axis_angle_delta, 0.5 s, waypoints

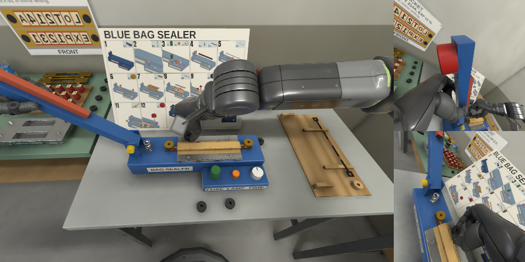R 455 -7 87, 0 0 -100, 78 62 0, 9, tips 15 30 124, 16 64 125, 6 45 62, -10 42 56, -22 42 51. L 432 269 243, -3 -98 -17, -100 3 0, 16, tips 15 -25 124, 15 -66 126, 6 -45 62, -10 -43 55, -22 -41 51. Base. Head -4 40. Camera 166 -5 447, 64 -5 -77, -7 -100 1

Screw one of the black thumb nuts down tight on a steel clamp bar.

right position: 0.1 0.1 -0.1; rotation: 0.00 0.00 -1.00 62.7; gripper: 0.0; thumb: 0.1 1.1 -0.3; index: 0.1 -1.0 -0.3; middle: 0.0 0.0 0.0; ring: 0.0 0.0 0.0; little: 0.1 -0.1 0.1
left position: 0.0 0.1 0.0; gripper: 0.1; thumb: 0.2 -1.5 -0.3; index: 0.2 1.6 -0.4; middle: 0.0 0.0 0.0; ring: 0.0 0.0 0.0; little: 0.0 0.0 0.0
base: 0.0 0.0 0.0
